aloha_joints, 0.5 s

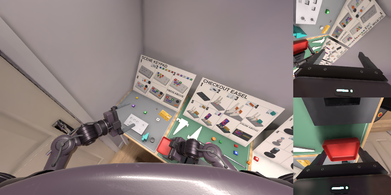R joints -29 33 -15 114 -41 -42 12, 280 -132 27, 21 36 -91, -86 51 0, 99. L joints -32 19 6 127 -49 -9 -35, 392 86 242, 60 -73 -33, 64 18 75, 110. Torso joints 868. Base. Head 0 54. Camera 125 0 769, 58 0 -81, 0 -100 0
[-0.551, 0.334, 0.105, 2.222, -0.861, -0.153, -0.604, 1.00, -0.513, 0.573, -0.267, 1.984, -0.708, -0.725, 0.203, 0.90, 0.868, 0.000, 0.000, 0.000, 0.002, 0.948]

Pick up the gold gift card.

[-0.550, 0.334, 0.105, 2.221, -0.861, -0.153, -0.604, 1.00, -0.591, 0.622, -0.202, 1.990, -0.683, -0.651, 0.208, 0.81, 0.868, 0.000, 0.000, 0.000, 0.002, 0.948]
